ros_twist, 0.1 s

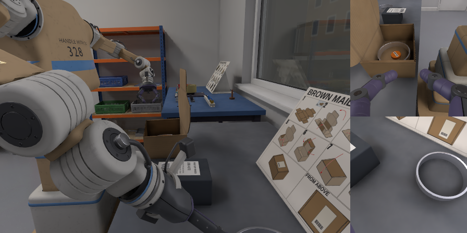R 449 -486 98, 57 44 -70, 57 -82 -5, 126, tips 0 -94 133, 0 93 134. L 297 255 166, 8 -86 -50, -100 -9 0, 34, tips 0 25 146, 0 -25 147. Base. Camera 398 -804 364, 3 97 -26, 100 -3 -3

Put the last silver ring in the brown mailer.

right_twist: {linear: {x: 0.206, y: -0.035, z: -0.049}, angular: {x: -0.20, y: 0.25, z: -0.86}}
right_gripper: {position: 0.126}
right_thumb: {thumb_x: 0.000, thumb_y: 0.000, thumb_z: 0.000}
right_index: {index_x: 0.000, index_y: 0.000, index_z: 0.000}
left_twist: {linear: {x: 0.000, y: 0.000, z: 0.000}, angular: {x: 0.00, y: 0.00, z: 0.00}}
left_gripper: {position: 0.034}
left_thumb: {thumb_x: 0.000, thumb_y: 0.000, thumb_z: 0.000}
left_index: {index_x: 0.000, index_y: 0.000, index_z: 0.000}
cmd_vel: {linear: {x: 0.000, y: 0.000}, angular: {z: 0.00}}
